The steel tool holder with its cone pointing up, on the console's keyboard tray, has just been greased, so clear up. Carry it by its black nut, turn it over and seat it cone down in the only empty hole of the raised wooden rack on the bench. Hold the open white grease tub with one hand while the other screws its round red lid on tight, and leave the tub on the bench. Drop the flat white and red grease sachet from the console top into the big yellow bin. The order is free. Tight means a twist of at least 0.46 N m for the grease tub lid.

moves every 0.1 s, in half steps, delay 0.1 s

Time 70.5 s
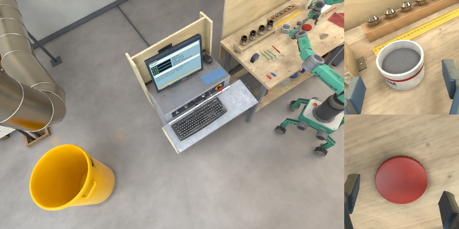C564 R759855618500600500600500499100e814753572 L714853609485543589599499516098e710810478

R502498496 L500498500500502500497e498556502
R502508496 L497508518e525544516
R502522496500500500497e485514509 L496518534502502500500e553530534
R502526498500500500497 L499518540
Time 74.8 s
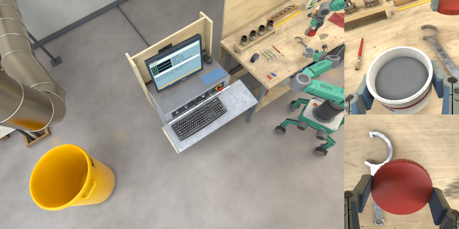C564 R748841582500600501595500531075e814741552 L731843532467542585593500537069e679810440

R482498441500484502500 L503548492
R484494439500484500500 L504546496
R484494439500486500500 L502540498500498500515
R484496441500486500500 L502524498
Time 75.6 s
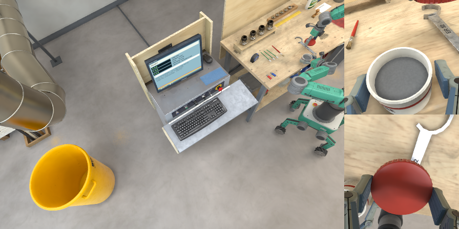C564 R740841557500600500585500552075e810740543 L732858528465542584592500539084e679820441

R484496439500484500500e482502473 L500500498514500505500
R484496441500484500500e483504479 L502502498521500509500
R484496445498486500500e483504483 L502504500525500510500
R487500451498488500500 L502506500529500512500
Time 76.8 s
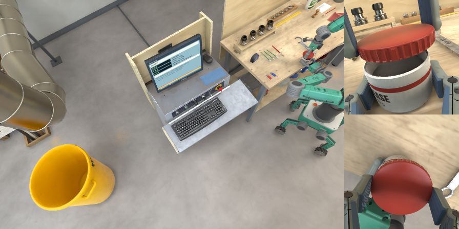C564 R732846530499600500573500568075e801742531 L731860528462509592592499538069e680832441

hold
hold
hold
hold
R502498502
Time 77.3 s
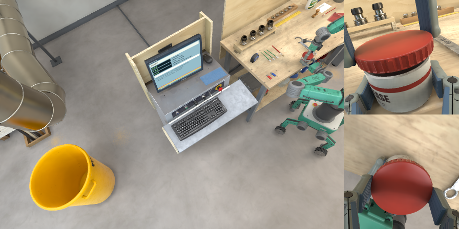C564 R731848528499600500573501568075e800742530 L731860528462509592592499538068e680832441

L504498502
R502498504 L502498506
L502498506
hold
hold
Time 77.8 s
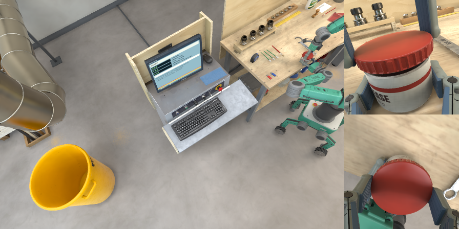C564 R731848529499600500573501568075e800743531 L731860529462509592592499538068e680832442

hold
R504504498500500498500
R506512496
R504516496
R502514498500506500500
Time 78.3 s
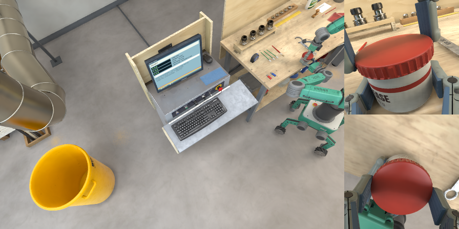C564 R732849528500600500573500568075e799743531 L731860529462509592592499538068e680832442

R502506500500546500500e490508499
R504502498500588500500e494506498
R502502498500608498500e494506504
R502502500500612500500e492504503
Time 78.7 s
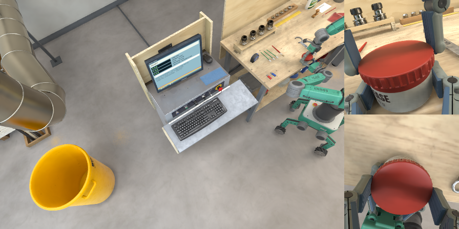C564 R732851528500600500591500541075e798744530 L731860529462509592593499538068e680832442

R504502500500614500500e494504498
R502502500500614500500e494504502
R502502498500612500500e494504500
R504502498498612500500e494504502
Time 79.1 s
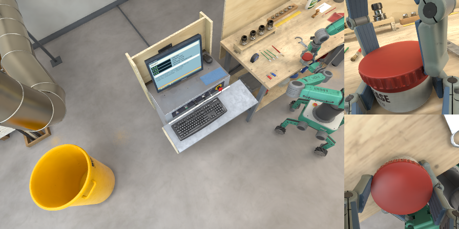C564 R732851528500600500596500470075e798744530 L731860529462509592593499538068e680832442

R504502498498614500500e494504500
R502502500500614500500e494504498
R502502500500614500500e494504504
R502502500498612500500e494504506
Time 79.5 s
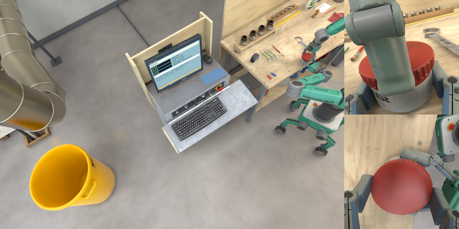C564 R732851528500600500543500410075e798744529 L731860529462509592593499538068e680832442

R502502500500612500500e496504504
R502502500500610500500e496504502
R502502500498596500500e496504500
R502500500500582500500e496502504
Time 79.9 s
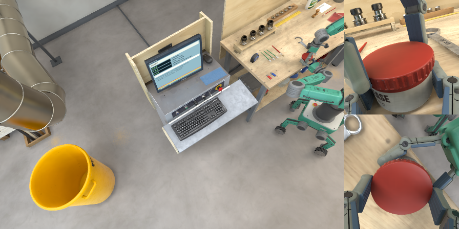C564 R732851528500600500455500411075e798744530 L731860529462509592593499538068e680832442

R504500498500578500500e496502506
R502500500500572502500e496502502
R502500500500550502500
hold
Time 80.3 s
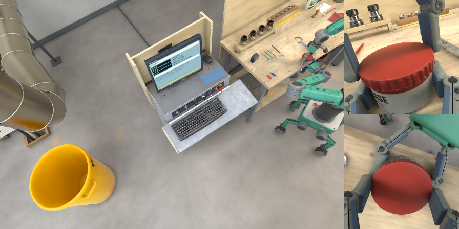C564 R732851528500600500418500443076e798744530 L732860529467508594594500533070e679831440

hold
hold
L500498502500490500524
hold
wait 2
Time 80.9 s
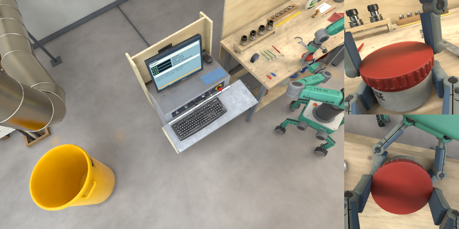C564 R732851528500600500413500450075e798744530 L732860529466509594594500534070e679831440

hold
L502496502
hold
hold
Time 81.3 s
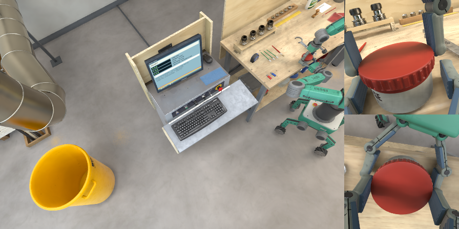C564 R732851528500600500411500454075e798744529 L731860529463509592593500537094e680832442

L506496494
L509494483
R502488500 L514494469
R502464500 L519492459500498500500
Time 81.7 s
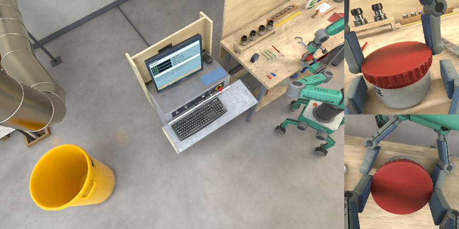C564 R732851528500600500411500454075e798744529 L732860527462509592593500538094e680832442

R500440506 L521488454500492500500
R501428514 L519484459500486500500
R495440538e516496531 L516486469500482500500
R483464571 L512486475500478502500
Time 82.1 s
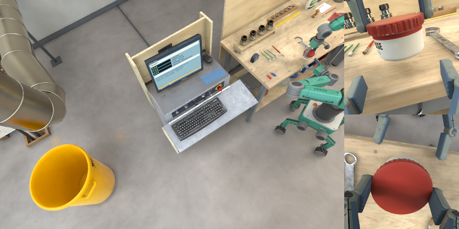C564 R731841529499600500411500454075e803741529 L736858518458509590590499543094e681835443

R477484596 L511488481500480502500e524534528
R475494602 L509488485502482500500e521558509
R477496600 L507492487502486500500e519578491
R477498600 L505492490500490500500e521582481
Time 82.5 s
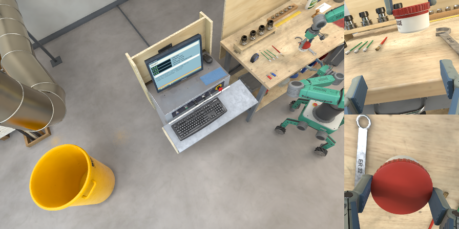C564 R726837550500600500411500454075e802743541 L738855513444509583583499556094e686843448

R475498600 L501494492500494502500e514562477
R475496600
R475496600
R475496600
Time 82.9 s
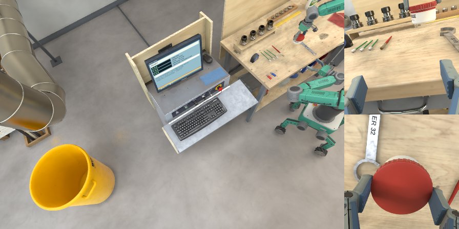C564 R721837569500600500411500455075e798751552 L738855512441509580581500559094e689856445

R475496600
R477496600
R477498596
R476500592
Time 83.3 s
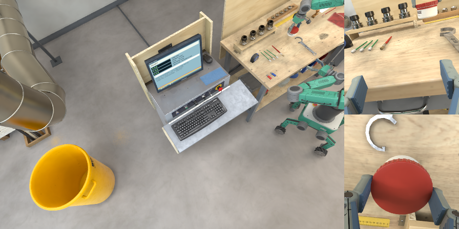C564 R714837594500600500411500454075e793761562 L738855512441508581581500559094e689855445

R481512573
R489530545
R495542520
R498546504
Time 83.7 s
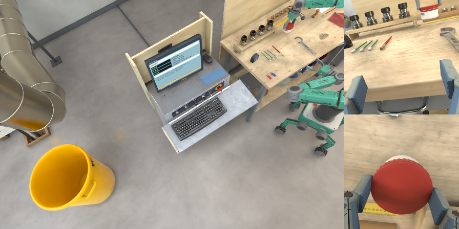C564 R711842609500600500411500455075e787775569 L738855512441508581581500559094e689855445

R502542498
R502534496
R502520496
R502506496
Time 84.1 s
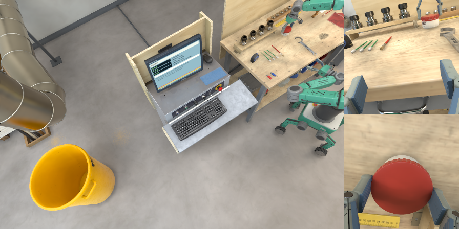C564 R710851609499600500411500455075e785778570 L738855512441508581581500559094e689855445

hold
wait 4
L500498496
hold
hold
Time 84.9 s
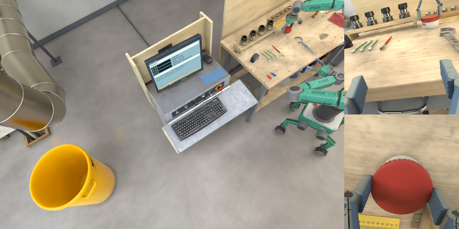C564 R711851609500600500411500454075e785779570 L738855512441508581581500559094e689855445

hold
R502500498500500500524
hold
hold
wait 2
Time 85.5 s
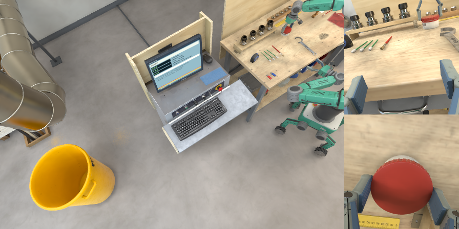C564 R710852609500600500411500454083e785779570 L738855512441508581581500559094e689855445

hold
R502480496
R502458498
R504432494
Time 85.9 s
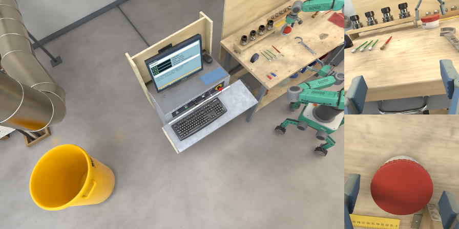C564 R711851609500600500411500454100e785778570 L738855512441508581581500559094e689855445

R509412487
R518406475e517464491
R525412460
R529430458
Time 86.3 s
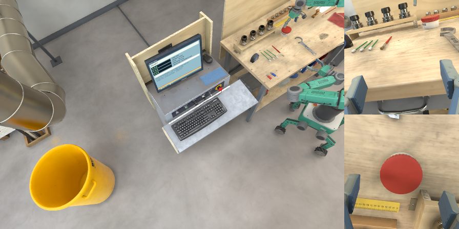C564 R711837608499600500411500454100e788771568 L738855512441508581581500559094e689855445

R524448464
R514468477
hold
R502496498
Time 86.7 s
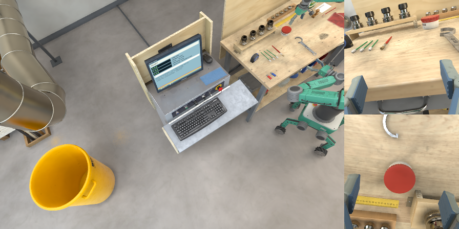C564 R717823600499600501411500454100e795761564 L738855512441508581581500559094e689855445

hold
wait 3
R502496496
hold
hold
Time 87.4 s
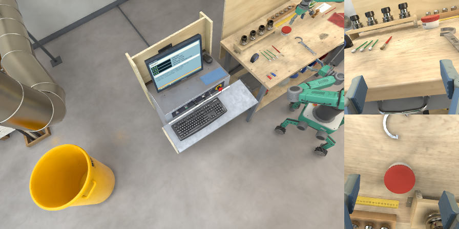C564 R717823599500600500411500454100e795761564 L738855512441508581581500559094e689855445

hold
hold
hold
hold
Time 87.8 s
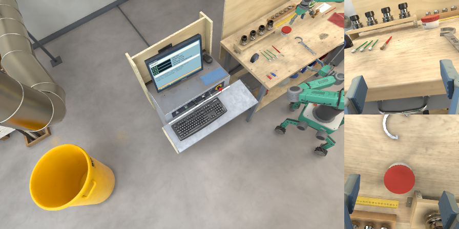C564 R717823599500600500411500454100e795761564 L738855512441508581581500559094e689855445

hold
hold
hold
hold
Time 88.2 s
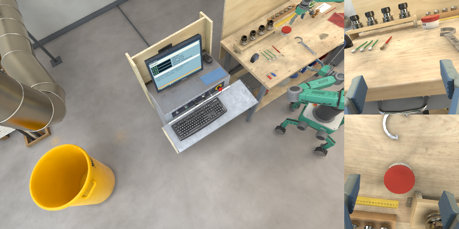C564 R717823599500600500411500454100e795761564 L738855512441508581581500559094e689855445

done
